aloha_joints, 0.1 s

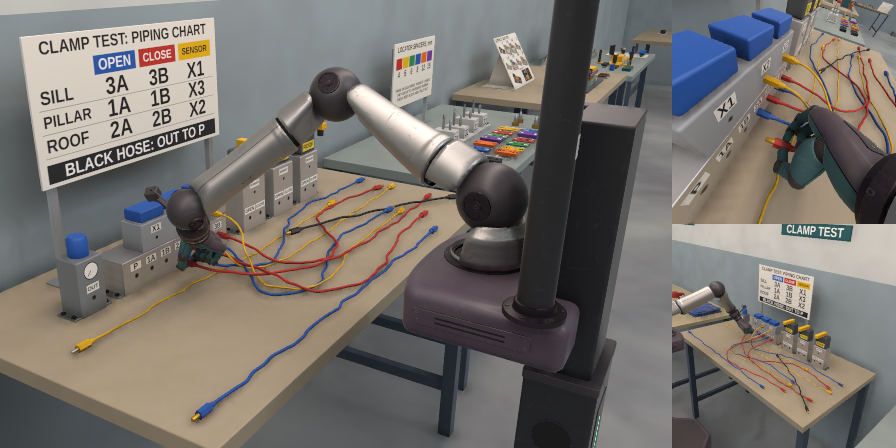R joints 9 69 39 74 88 -70 -21, 697 27 38, 40 3 -92, 4 -100 -2, 3, tips 18 34 106, 18 58 108, 6 45 62, -10 43 56, -22 42 50. Torso joints 743. Base. Camera -227 1044 671, 45 -81 -37, -87 -49 2
[0.156, 1.201, 0.689, 1.299, 1.533, -1.215, -0.363, 0.03, 0.018, 0.034, 0.106, 0.018, 0.058, 0.108, 0.006, 0.045, 0.062, -0.010, 0.043, 0.056, -0.022, 0.042, 0.050, 0.743, 0.000, 0.000, 0.000]

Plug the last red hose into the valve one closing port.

[0.128, 1.265, 0.683, 1.176, 1.560, -1.239, -0.422, 0.00, 0.019, 0.040, 0.103, 0.019, 0.051, 0.105, 0.006, 0.045, 0.063, -0.010, 0.042, 0.056, -0.022, 0.042, 0.050, 0.743, 0.000, 0.000, 0.000]
